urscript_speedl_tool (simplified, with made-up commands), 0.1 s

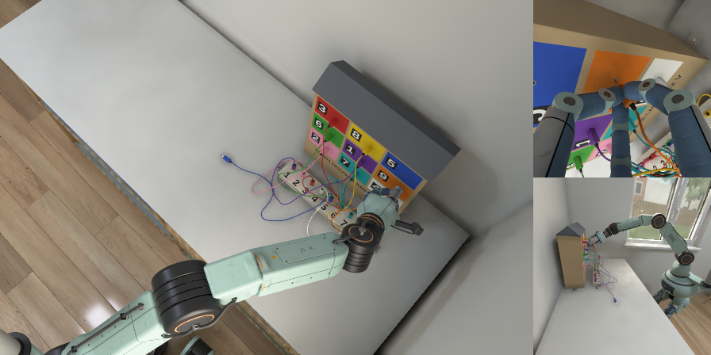R 310 1070 397, 49 56 66, -47 81 -35, 2, tips 0 -6 144, 11 4 145, -10 4 145. Base. Camera 1284, 1 92 38, 100 -1 0

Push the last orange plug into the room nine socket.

speedl(in_tool([0.002, -0.006, 0.013, 0.00, 0.00, 0.00]), a=5)
rq_move(246)
set_thumb([0.000, 0.000, 0.000])
set_index([0.000, 0.000, 0.000])
set_middle([0.000, 0.000, 0.000])
set_base([0.000, 0.000, 0.00])
